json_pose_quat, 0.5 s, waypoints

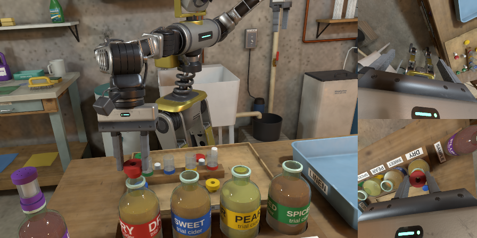R 352 -721 236, 11 -17 -98, -85 -52 0, 40. L 383 128 427, 0 0 -100, 0 -100 0, 110. Base. Camera 717 -1050 529, -55 74 -38, 82 57 -5
{"right": {"position": [0.352, -0.721, 0.236], "rotation": [0.047, 0.868, -0.487, 0.088], "gripper": 0.040}, "left": {"position": [0.383, 0.128, 0.427], "rotation": [0.000, -1.000, 0.000, 0.000], "gripper": 0.110}, "base": [0.000, 0.000, 0.000]}

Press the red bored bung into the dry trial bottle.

{"right": {"position": [0.353, -0.722, 0.217], "rotation": [0.050, 0.866, -0.490, 0.085], "gripper": 0.024}}
